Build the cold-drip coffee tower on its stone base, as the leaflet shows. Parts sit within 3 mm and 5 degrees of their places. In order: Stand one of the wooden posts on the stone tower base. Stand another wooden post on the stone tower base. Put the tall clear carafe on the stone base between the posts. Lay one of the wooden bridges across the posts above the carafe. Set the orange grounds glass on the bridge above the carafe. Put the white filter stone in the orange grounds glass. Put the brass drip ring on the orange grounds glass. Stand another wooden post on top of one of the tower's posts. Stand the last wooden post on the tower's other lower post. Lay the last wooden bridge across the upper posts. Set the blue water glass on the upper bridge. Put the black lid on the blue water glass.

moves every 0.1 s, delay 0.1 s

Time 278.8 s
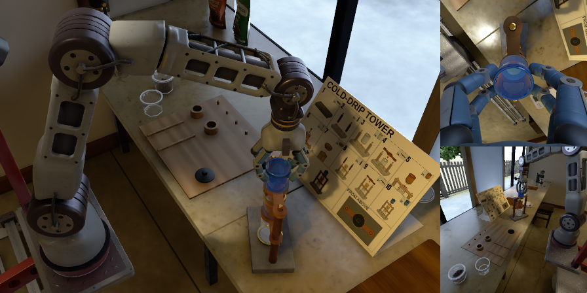C545 R529698430499600501600501500045t518469646i518530646m482530646r482470646e440611423

Rt500497500i500503500m500503500r500497500
R500501500t500493500i500508500m500508500r500492500
Ri500508500r500491500
Ri500505500r500494500
R500498500m500502501
R500490500r500500501
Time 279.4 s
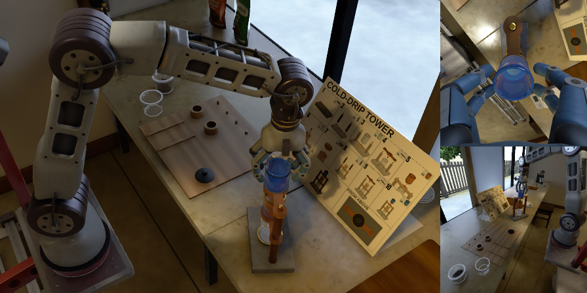C545 R529698430499600501600501500059t518462646i518538646m482537646r482462646e440611423

R499479501t500502501i500499501m500498501r500502501
R495466506t500505501i500495501m500495500r500505501
R489460513t500509501i500492501m500491500r500509500
R478474526t500510500i500489500m500489500r500511500
R468497536t500511500i500488500m500488500r500512500
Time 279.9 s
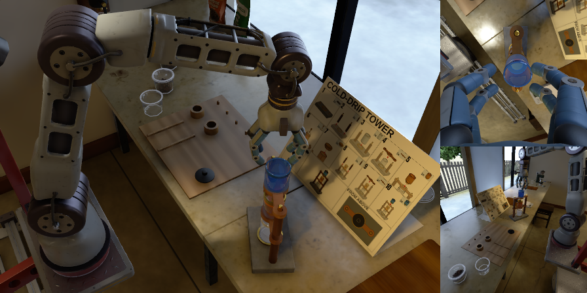C545 R526684433499600501600501500048t518468647i518533647m482532647r482467647e436610423

R465517540t500503499i500497499m500497499r500503499
R466527538t500508498i500489497m500489497r500511497
R469534536500501500500t500502500i500498500m500498500r500502500
R470536534t500504501i500496501m500497501r500504501
R471539533t500502500i500497500m500497500r500503500
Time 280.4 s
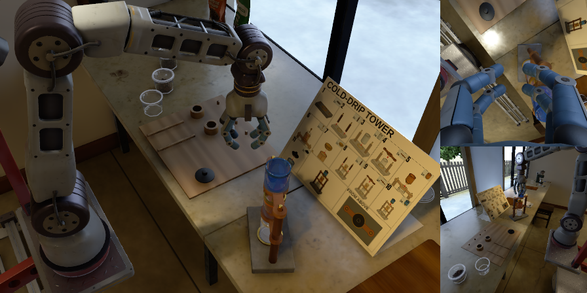C545 R510695453499600500600501499027t518478646i518522646m482521646r482479646e425607426

R472540531t500510497i500486496m500486496r500514496
R474542530t500502500i500498500m500498500r500502500
R475544528t500498501i500502501m500502501r500497501
R476546527
R477547525i500504501m500504501r500496501
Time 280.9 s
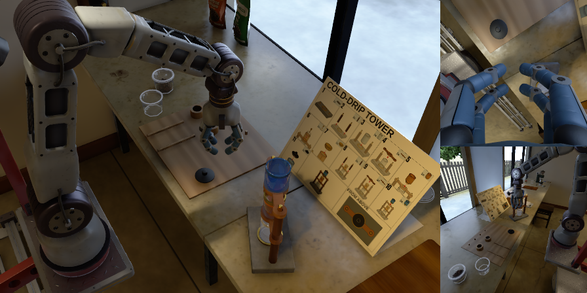C545 R497717468499600500600501499021t518481646i518518646m482518646r482482646e425607430

R479549523
R481550521501500499500
R485551518
R488550514
R492542509
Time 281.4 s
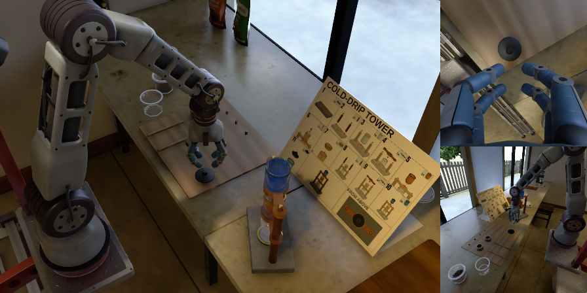C545 R488742479500600500600500499025t518479647i518520647m482520646r482480647e434611440

R495530504
R499515501
R500506500
R500500500
hold
R500501500
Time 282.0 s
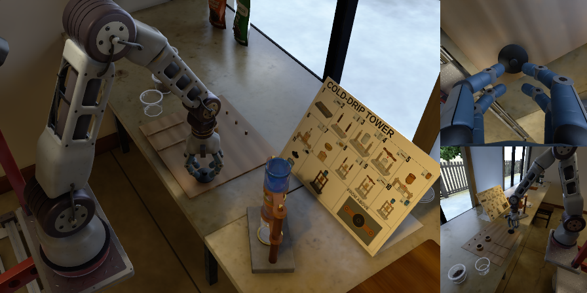C545 R486753481500600500600500499025t518479647i518520647m482520646r482480647e441615447

R500507500
R500514500499500501500
R500518500
R500517500t500502500i500498500m500499500r500502500
R500511500t500505500i500495500m500495500r500505500
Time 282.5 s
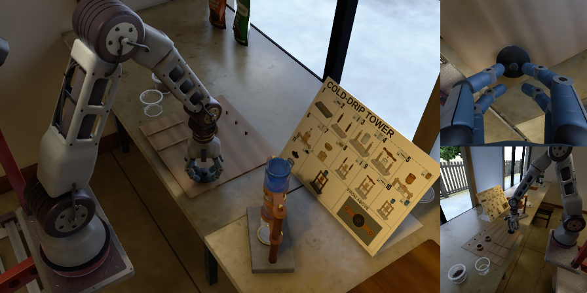C545 R486759481499600500600501499025t518479647i518520647m482520646r482480647e445617450

R500506500t500505500
Rt500505500i500495500m500495500r500505500
Rt500505500i500495500m500495500r500505500
Rt500505500i500495500m500495500r500505500
Rt500500499i500499500m500495500r500505500
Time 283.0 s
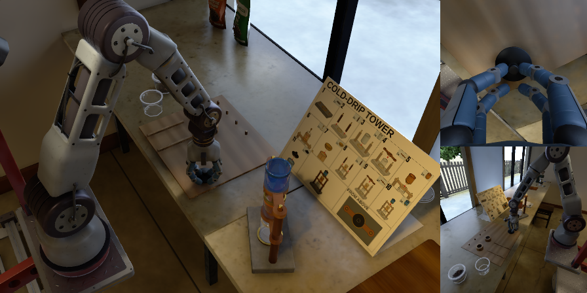C545 R486761481499600500600501499013t518486647i518515647m482514647r482486647e447619452

Rt500504498i500494497m500496498r500504498
Rt500511495i500484493m500488494r500512494
Rt500518492i500476488m500481489r500520489
Rt500518492i500476488m500482490r500519490
R500499500i500475488m500484492
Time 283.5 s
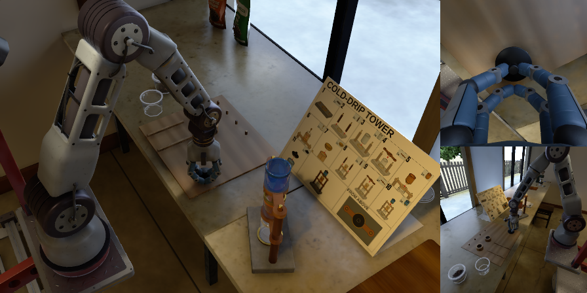C545 R486761481499600500600501499010t518487646i518513646m482506643r482494643e447619452

R500490500
R501478499
R504462495
R508452491
R512447486
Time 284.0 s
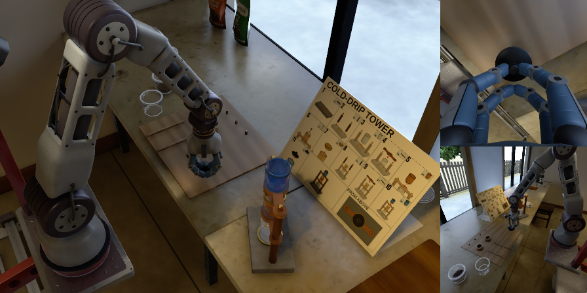C545 R487750480499600500600501499010t518488646i518513646m482506643r482495643e441615447

R516448482
R518449478
R520450476
R521452474
R523454473499500500500
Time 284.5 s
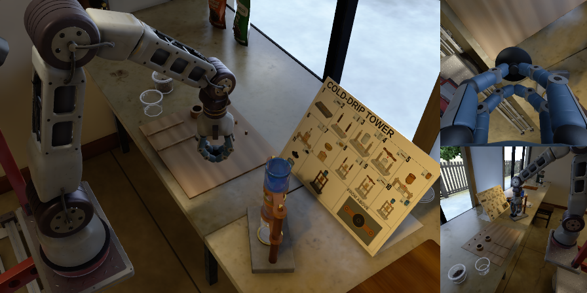C545 R495724469499600500600501499010t518488646i518513646m482506643r482495643e428609433

R524455471
R525456470499500501500
R525457469
R527459468
R527461466499500500500
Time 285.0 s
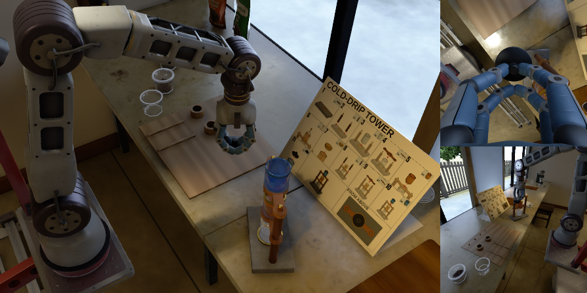C545 R507701454498600500600502499009t518488646i518513646m482506643r482495643e424607427

R528463465498500500500
R529465464
R531469463
R533477461
R532488462499500500500
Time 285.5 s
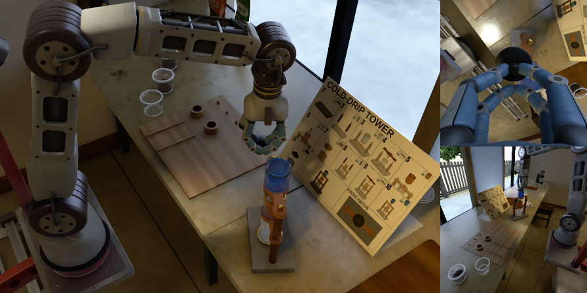C545 R521683435498600499600502499009t518488646i518513646m482506643r482495643e429608424

R523504472
R511515485
R503513495
R501506499
hold
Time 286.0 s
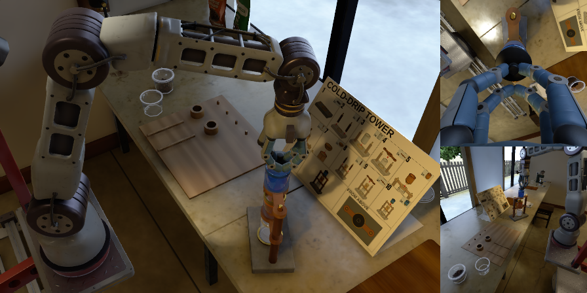C545 R529685425498600498600502499009t518488646i518513646m482506643r482495643e438610422

R500500501
hold
hold
R499504500500500499500
R499508500501500498500
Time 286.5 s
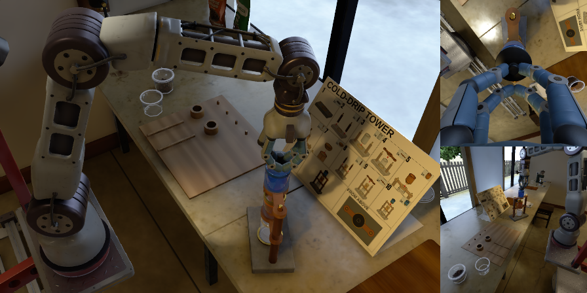C545 R529685425498600498600501499009t518488646i518513646m482506643r482495643e438610422

R499512500
R500512500
R500509500
hold
hold
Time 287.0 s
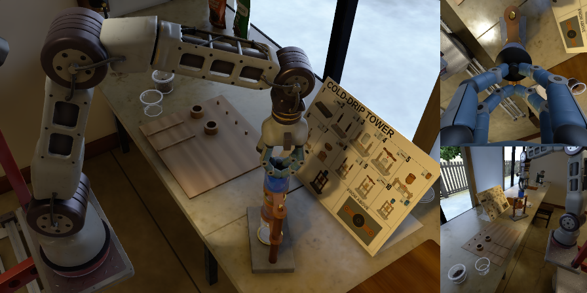C545 R529690425500600498600500499009t518488646i518513646m482506643r482495643e437610422

hold
R500500500t500509496i500487495m500492496r500508496
R500501500t500501500i500499500m500499500r500501500
Rt500499500i500501500m500501500r500499500
hold
Rt500499500i500500499m500501500r500499500
Ri500501500
Rt500495500i500505500m500505500r500495500
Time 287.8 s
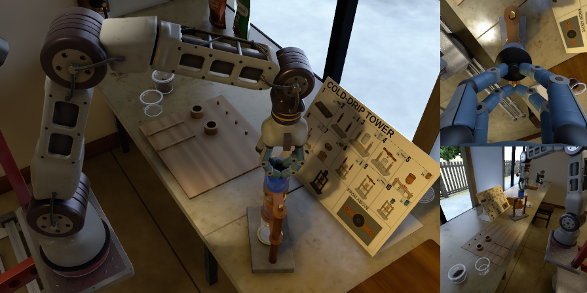C545 R529690425500600499600500499014t518485647i518515646m482508644r482493644e437610422

Rt500493499i500507500m500509501r500490501
Rt500493500i500507500m500510502r500489502
Rt500498500m500508502r500491502
R501499500t500499501m500506502r500494502
R501492500t500496500i500504500m500508501r500492501
